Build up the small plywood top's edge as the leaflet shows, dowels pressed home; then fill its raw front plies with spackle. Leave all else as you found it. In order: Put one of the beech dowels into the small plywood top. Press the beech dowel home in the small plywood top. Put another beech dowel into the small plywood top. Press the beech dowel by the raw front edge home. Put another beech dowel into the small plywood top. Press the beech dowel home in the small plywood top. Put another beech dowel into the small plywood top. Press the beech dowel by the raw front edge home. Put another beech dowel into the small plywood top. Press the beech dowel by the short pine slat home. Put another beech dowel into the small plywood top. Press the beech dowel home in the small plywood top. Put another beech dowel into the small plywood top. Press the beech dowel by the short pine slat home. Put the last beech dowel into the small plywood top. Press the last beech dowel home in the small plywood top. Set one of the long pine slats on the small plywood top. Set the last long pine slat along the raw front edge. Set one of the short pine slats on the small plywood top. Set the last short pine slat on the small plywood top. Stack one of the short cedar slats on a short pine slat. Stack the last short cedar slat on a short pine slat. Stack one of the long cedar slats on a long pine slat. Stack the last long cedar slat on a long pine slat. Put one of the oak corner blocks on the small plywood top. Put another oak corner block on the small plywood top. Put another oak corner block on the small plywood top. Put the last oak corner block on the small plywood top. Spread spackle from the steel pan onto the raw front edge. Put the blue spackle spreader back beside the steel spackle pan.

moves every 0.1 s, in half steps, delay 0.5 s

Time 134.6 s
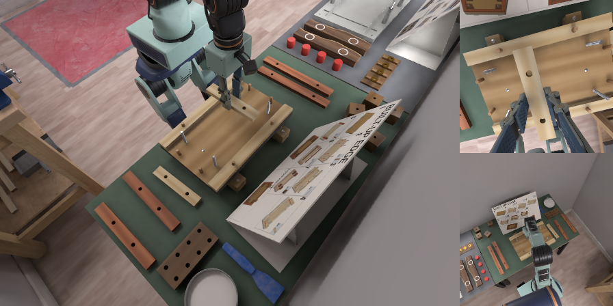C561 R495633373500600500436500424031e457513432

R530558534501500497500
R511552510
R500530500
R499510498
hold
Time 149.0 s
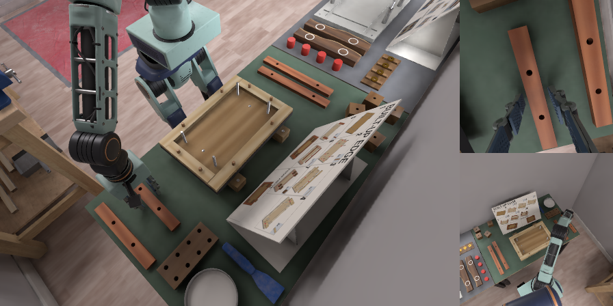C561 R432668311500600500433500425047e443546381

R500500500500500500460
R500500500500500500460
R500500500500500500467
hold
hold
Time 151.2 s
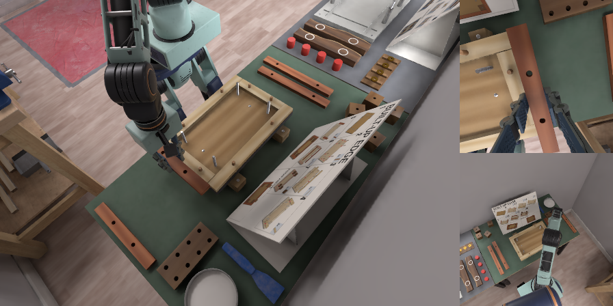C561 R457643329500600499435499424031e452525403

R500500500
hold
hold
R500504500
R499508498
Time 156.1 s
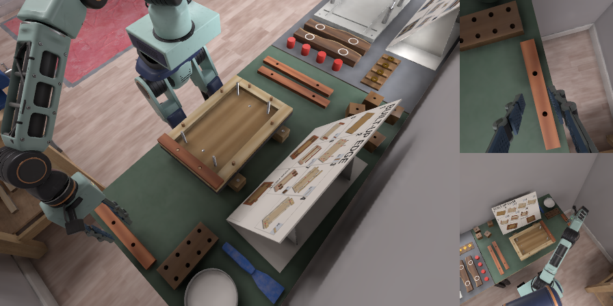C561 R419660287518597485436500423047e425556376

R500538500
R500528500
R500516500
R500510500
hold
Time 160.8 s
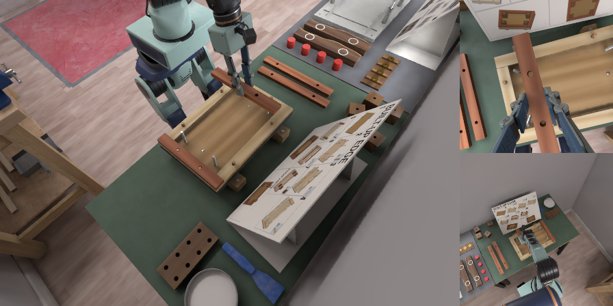C561 R504632384519597484435499424031e447509448

R500510500
R498500501
hold
hold
hold
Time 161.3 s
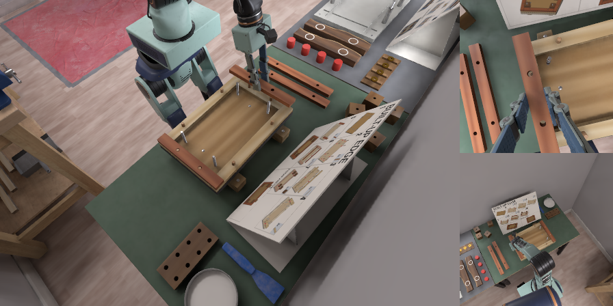C561 R514644397518597484435500424031e454510441

R500504500
R500508500
R500510500
R500510500
R500510500
R500510500
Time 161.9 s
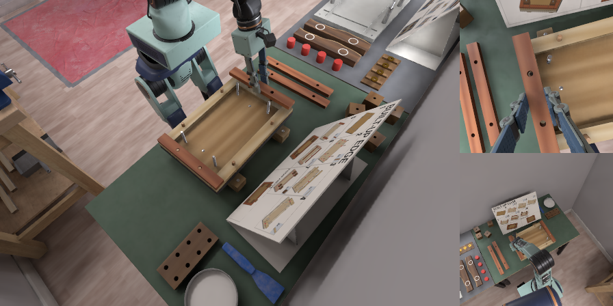C561 R514646397519597484435500424031e454511440

R500506500
hold
hold
R500506500
R500510500
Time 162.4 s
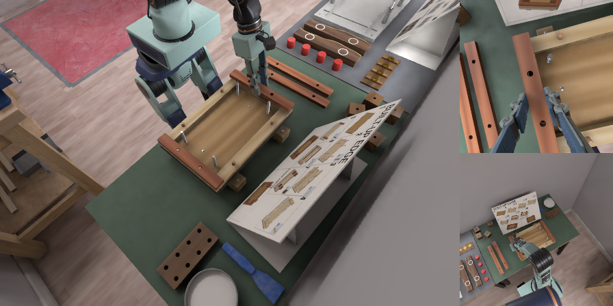C561 R514648397519597484435500424031e456511438

R500512500
R500510500
R500506500499502498500
hold
hold
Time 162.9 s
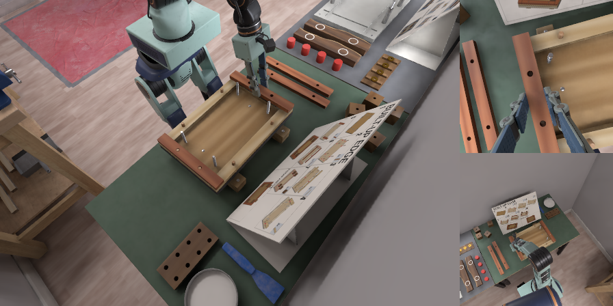C561 R514650397519597484435500424031e457512437

R500500500500500500500
hold
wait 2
R500500500500500500513
hold
hold
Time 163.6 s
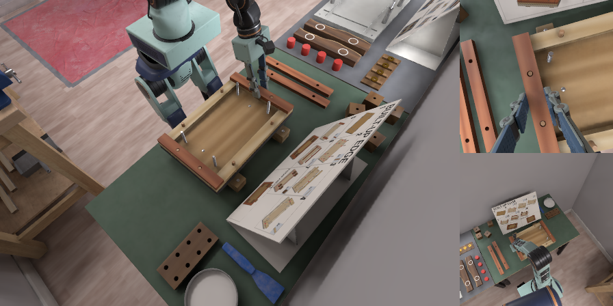C561 R514651397519597484435500424031e458512436

hold
hold
R500484500
R503466501
R521460520502500503500
R547468547507500508500
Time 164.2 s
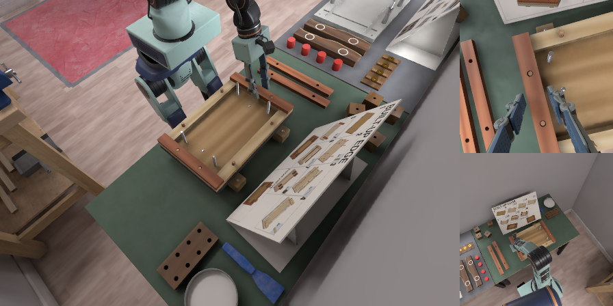C561 R514651397519597484435500424044e458512436

R566484563508500509500
R572502569508500509500
R573514571508500509500
R572518569510500508500
R572524569510498508500
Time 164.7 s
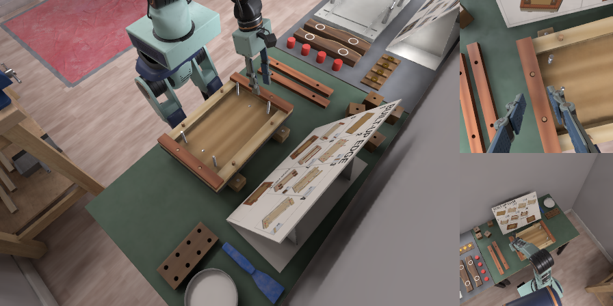C561 R516645398518597484435500424044e455511440

R571530567510498508500
R564544564510500508500
R557556556509500507500
R539556537506500506500
R519550519505500504500
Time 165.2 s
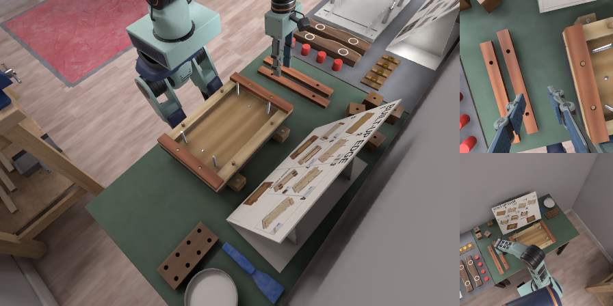C561 R535645416509599491435499424044e468514437

R506532506
hold
hold
hold
hold
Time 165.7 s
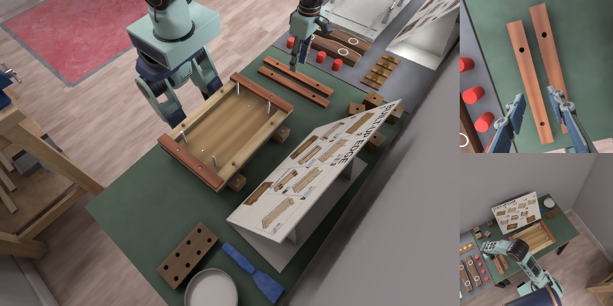C561 R550658432500600498435499424044e489525432

R500518500
R500534500
R500538500
R500528500
R500518500
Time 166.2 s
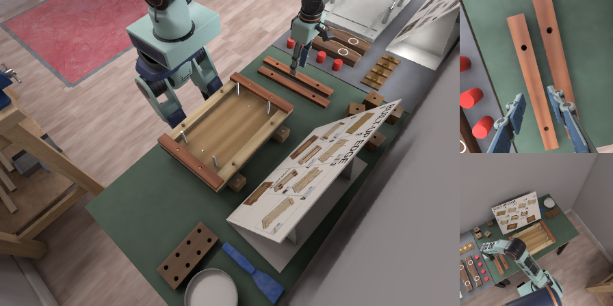C561 R551662433500600499435499424044e492527431

R500510500
hold
hold
R500500500500498500460
R500500500501498502460
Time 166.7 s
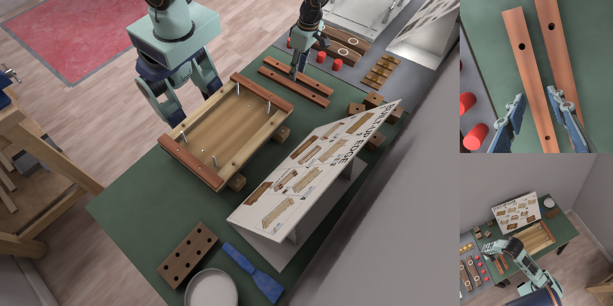C561 R551668432500600499435499424044e496531431

R500500500500500500460
R499500498500502500466
hold
hold
R500500500
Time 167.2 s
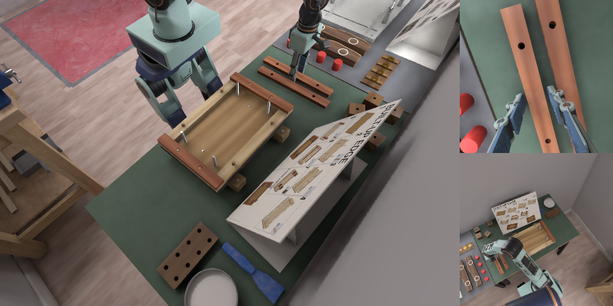C561 R551670433500600499436499423043e496531431

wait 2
R500478500500504500500
R499452498500510500500
R493426497500520500500e452464506
R486412492500530500500e442458512
R475410485501536502500
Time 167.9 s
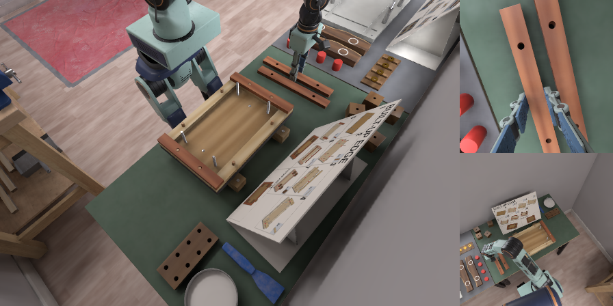C561 R551670432499600499436499424031e496531430

R462416479501538502500
R448430468500536500500
R437442461500536500500
R427458456501538502500
R422472451501538502500
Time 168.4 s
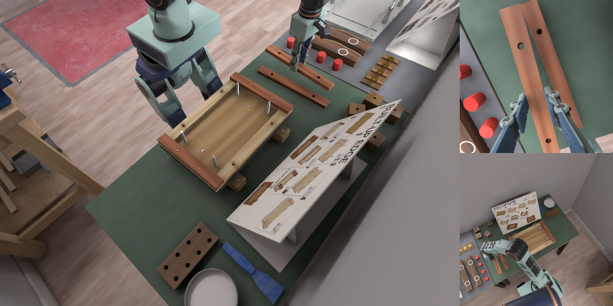C561 R550655431500600499425500434031e487524433

R419484451501536502500
R419490451499536503500
R418494449499536503500
R418496449499536503500
R415496448500538500500
